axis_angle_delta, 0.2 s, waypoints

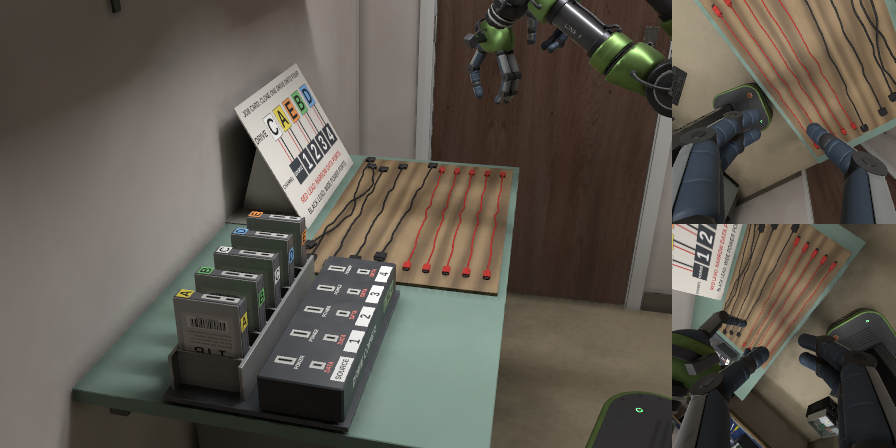R 465 27 374, 27 27 -93, -52 -77 -37, 32, tips 0 -25 145, 12 24 147, -12 24 147. L 524 151 282, -3 6 -100, 91 -42 -5, 50, tips 0 34 146, 12 -33 147, -12 -33 147. Base. Camera 17 1591 690, 48 -77 -43, -85 -52 -2

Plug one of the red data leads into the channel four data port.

right position: -0.1 -0.3 0.0; rotation: -0.18 -0.70 0.69 0.3; gripper: 3.2; thumb: 0.0 0.0 0.1; index: 0.0 0.1 0.0; middle: 0.0 0.1 0.0
left position: -0.1 -0.3 0.0; gripper: 5.0; index: 0.0 -0.1 0.0; middle: 0.0 -0.1 0.0
base: 0.9 1.2 1.3
